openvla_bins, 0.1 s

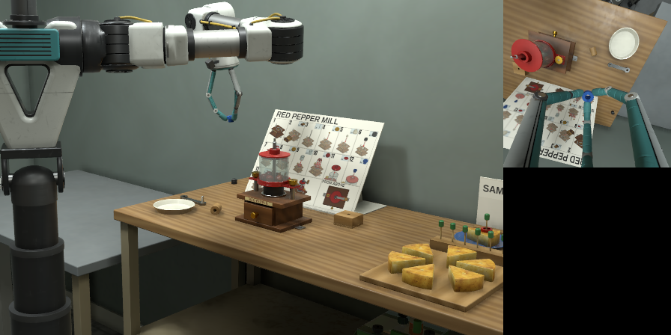R -60 -151 2020, 12 95 28, -55 -17 82, 18, tips 0 -14 199, 14 9 199, -13 8 199. Base. Camera 566, 1 -98 -21

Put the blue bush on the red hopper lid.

128 128 128 128 128 128 4 128 128 128 128 128 128 128 128 128 127 126 117
